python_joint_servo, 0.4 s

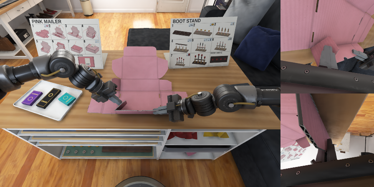R joints 77 46 -108 121 -15 -10 48, 456 -75 55, 20 79 -58, -95 1 -32, 3. L joints 77 38 -85 106 -58 4 -24, 501 103 65, 0 -58 -82, 1 -82 58, 0. Torso joints 647. Base. Head 0 50. Camera 126 0 578, 64 0 -77, 0 -100 0
right.servo_j([1.350, 0.806, -1.890, 2.112, -0.261, -0.171, 0.831])
right.gripper.move(0.003)
left.servo_j([1.348, 0.663, -1.483, 1.850, -1.006, 0.071, -0.418])
left.gripper.move(0.000)
torso.move(0.647)
base.move(0.000, 0.000, 0.000)
head.move(-0.001, 0.874)

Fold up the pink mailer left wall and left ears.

right.servo_j([1.353, 0.801, -1.892, 2.106, -0.270, -0.160, 0.841])
right.gripper.move(0.000)
left.servo_j([1.386, 0.721, -1.461, 1.893, -1.038, 0.118, -0.403])
